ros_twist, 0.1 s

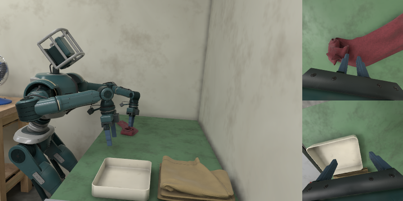R 444 -388 158, 17 1 -98, 1 100 1, 97. L 472 193 45, -6 -21 -98, 30 93 -21, 23. Base. Camera 621 -1413 551, -1 98 -20, 100 3 7

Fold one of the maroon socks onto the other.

right_twist: {linear: {x: 0.000, y: 0.000, z: 0.000}, angular: {x: 0.00, y: 0.00, z: 0.00}}
right_gripper: {position: 0.097}
left_twist: {linear: {x: -0.023, y: 0.045, z: 0.031}, angular: {x: 0.07, y: 0.05, z: 0.35}}
left_gripper: {position: 0.041}
cmd_vel: {linear: {x: 0.000, y: 0.000}, angular: {z: 0.00}}
